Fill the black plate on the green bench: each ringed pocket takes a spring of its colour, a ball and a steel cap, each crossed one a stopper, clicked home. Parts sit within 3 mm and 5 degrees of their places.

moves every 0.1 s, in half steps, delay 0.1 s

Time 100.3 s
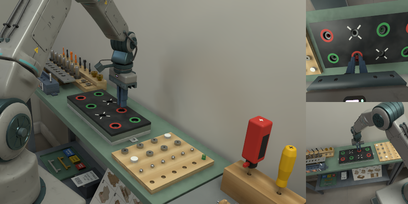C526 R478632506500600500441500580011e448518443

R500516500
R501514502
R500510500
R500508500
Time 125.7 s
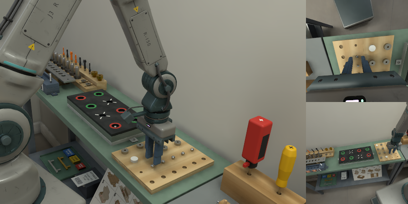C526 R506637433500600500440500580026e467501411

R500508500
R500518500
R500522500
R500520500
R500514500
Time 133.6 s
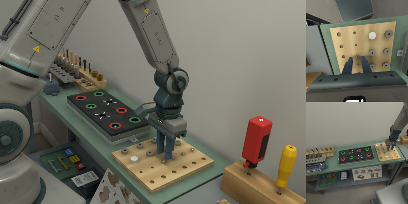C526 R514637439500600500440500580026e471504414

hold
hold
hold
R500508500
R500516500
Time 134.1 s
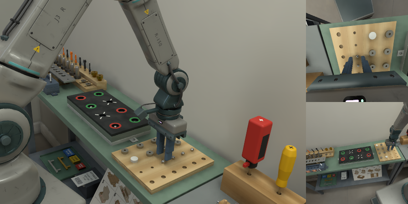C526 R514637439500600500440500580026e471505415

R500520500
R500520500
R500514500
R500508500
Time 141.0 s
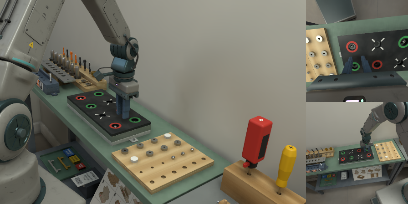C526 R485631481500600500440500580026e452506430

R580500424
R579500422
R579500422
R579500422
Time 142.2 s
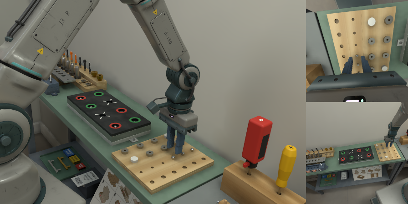C526 R522636445500600500440500580026e474508417

hold
hold
hold
R500508500
R500518500
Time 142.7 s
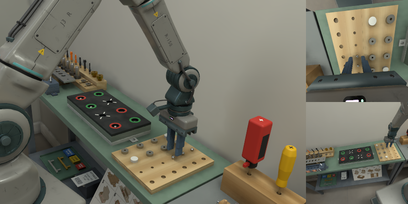C526 R522637445500600500440500580026e474509418

R500522500
R500520500
R500514500
R500510500
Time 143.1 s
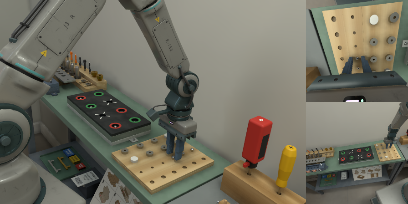C526 R522641445500600500440500580026e477511419

hold
hold
R500498500500500500480
hold
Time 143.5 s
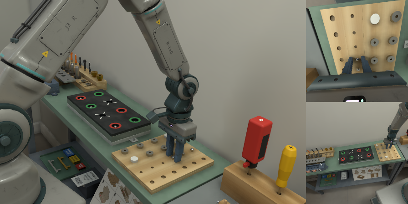C526 R522642445500600500440500580026e477511419

R500500500
hold
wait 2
R500490500
R498476504
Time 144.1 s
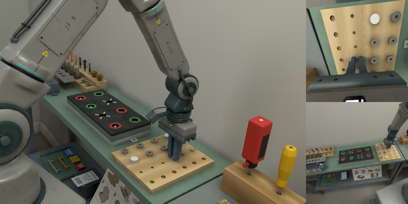C526 R522642445500600500440500580010e477511419

R487462517
R476454533
R460454554
R449462570
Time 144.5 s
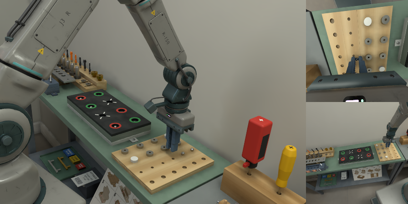C526 R518633450500600500440500580010e469506419

R445478580
R445490580
R445498580
R445500580
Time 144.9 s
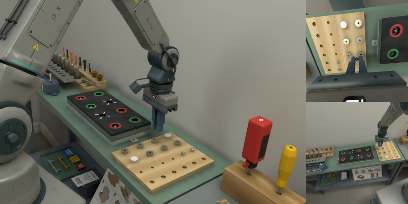C526 R506629467500600500440500580010e461507426

R444500578
R447500574
R456504562
R466508548
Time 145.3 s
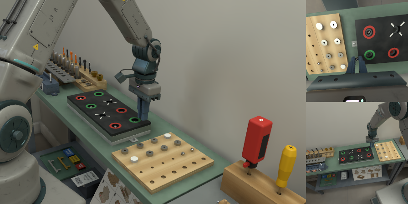C526 R495629484500600500440500580010e455510433

R481512530
R490520515
R499524505
R500524500
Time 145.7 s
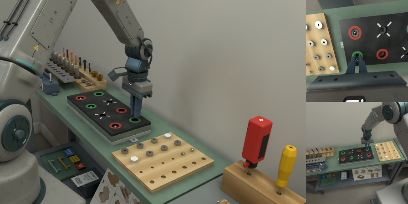C526 R491633490500600500440500580010e455513437

R499516498
R500508500
hold
R502502499
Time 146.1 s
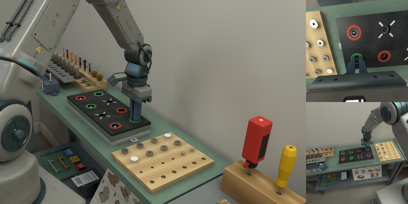C526 R491636490500600500440500580010e455514438

hold
hold
R500500500500500500510
R500500500500500500503
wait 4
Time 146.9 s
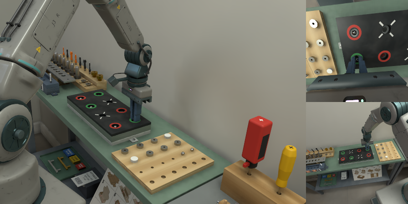C526 R491636490500600500440500580013e455514438

hold
hold
R500494500
R502486496
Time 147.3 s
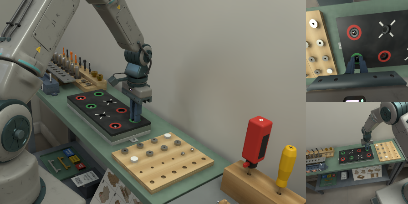C526 R491636489500600500440500580013e455514437

R514478485
R529476471500500500513
R550482451
R566490435
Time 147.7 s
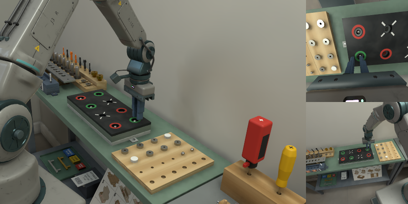C526 R495631485500600500440500580026e457511433

R573496428
R573500428
R573500428
R575500427
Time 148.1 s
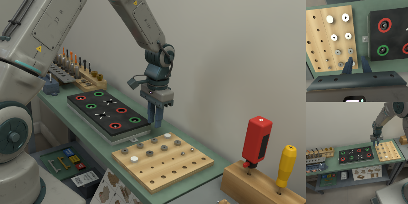C526 R511631469500600500440500580026e466509425

R572502429
R566506435
R551512448
R537520464
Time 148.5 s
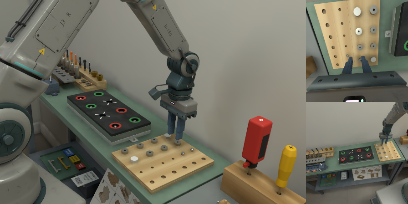C526 R526632454500600500440500580026e475510419

R521522480e516514507
R509522492
R500516500
R500508500
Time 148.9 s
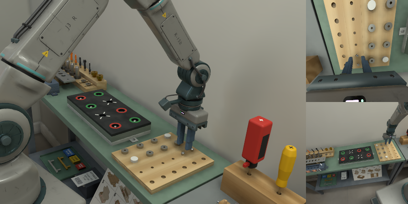C526 R530636451500600500440500580026e477512421

hold
R500500500
hold
hold
hold
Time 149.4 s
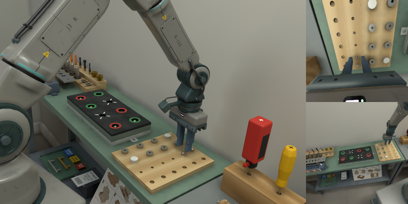C526 R530637451500600500440500580026e477513421

R500508500
R500518500
R500522500
R500520500
R500514500
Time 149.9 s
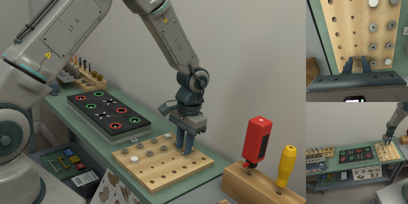C526 R530640451500600500440500580026e479515422

R500508500
R500504500
hold
hold
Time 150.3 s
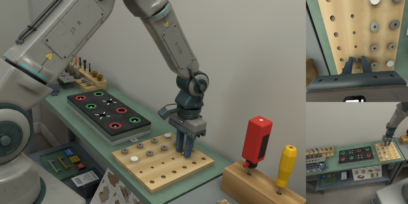C526 R530642451500600500440500580026e480516422

R500498500500500500480
hold
hold
hold
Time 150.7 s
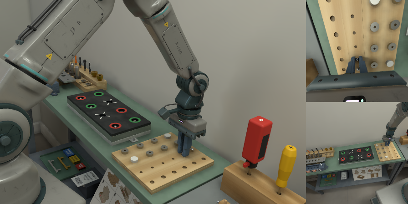C526 R530642451500600500440500580010e480515422

hold
hold
R498490501
R498476504
R486462515
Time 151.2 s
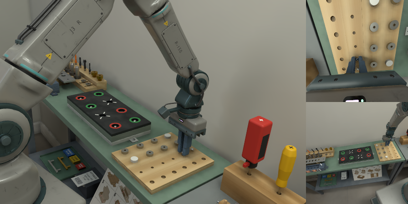C526 R529640451500600500440500580010e478514422

R471454529
R453454547
R439462562
R435478570
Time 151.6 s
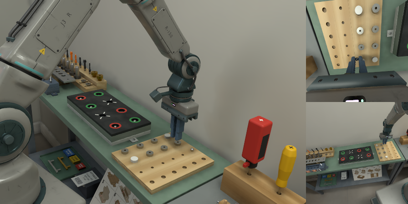C526 R520630461500600500440500580010e469509423

R434492573
R434498573
R433500571
R433500571
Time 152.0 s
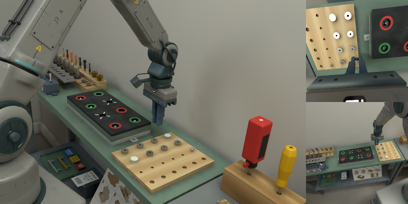C526 R506629477500600500440500580010e461510430

R433500571
R433500571
R433500571
R435500570
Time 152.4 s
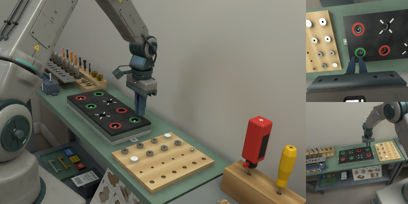C526 R491629492500600500440500580010e453512437

R438500568
R448502557
R460506543
R475514524
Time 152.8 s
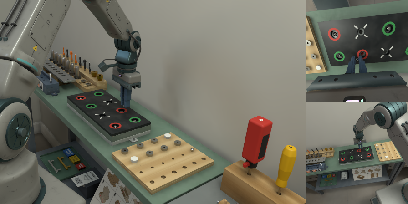C526 R479630505500600500440500580010e448516442

R488520512
R496524505
R499522503
R500516500
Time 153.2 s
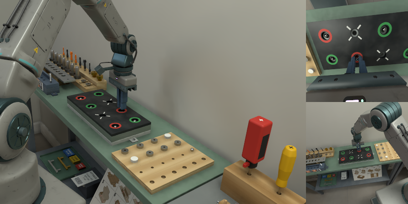C526 R478635507500600500440500580010e448519445

R499510498
hold
hold
hold
R502500499500500500510
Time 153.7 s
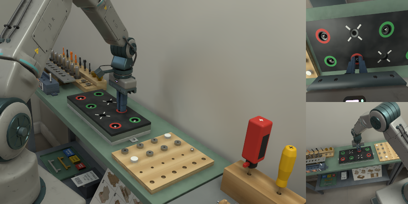C526 R478636506500600500440500580010e448520446

R502500499500500500503
hold
hold
hold
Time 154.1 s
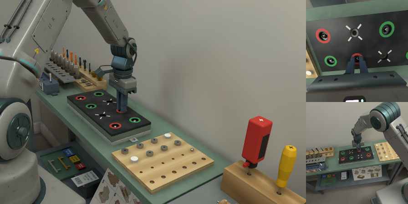C526 R478636506500600500440500580013e448520445

hold
R500492500
R503486498
R517478485
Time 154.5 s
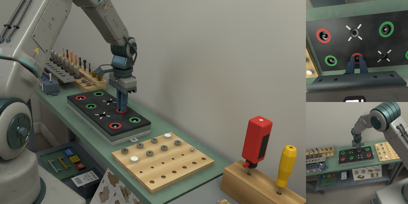C526 R478634506500600500440500580013e448519445

R534478470500500500513
R557482454
R572490441
R579496434
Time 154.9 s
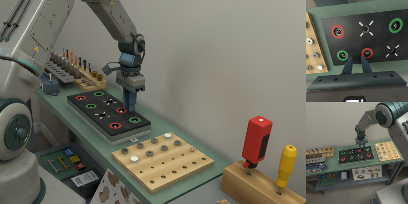C526 R489631497500600500440500580026e453515439

R579500434
R580500435
R580500435
R579500434
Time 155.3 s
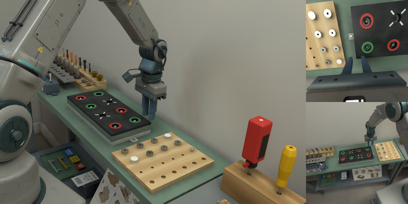C526 R507631482500600500440500580026e463513433

R579500434
R581500433
R579500434
R577502437
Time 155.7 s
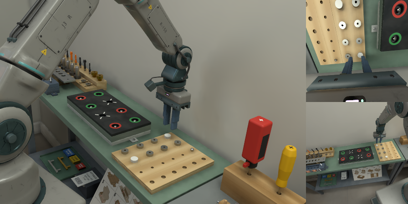C526 R524631468500600500440500580026e472513426

R570506442
R556512454
R539518467
R522522482
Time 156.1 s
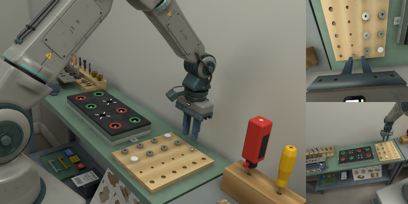C526 R536633457500600500440500580026e480516422

R510522494
R503516498
R500508500
hold
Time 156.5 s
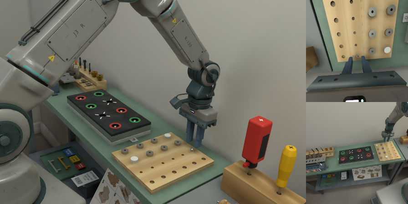C526 R538637456500600500440500580026e482518423

hold
R500500500
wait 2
R500508500
R500518500
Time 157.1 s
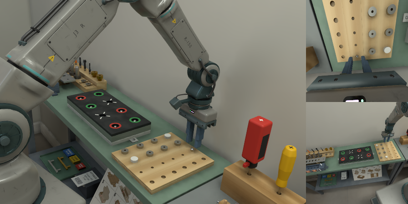C526 R537637457500600500440500580026e482518423

R500522500
R500520500
R500514500e500510512
R500508500e498506508
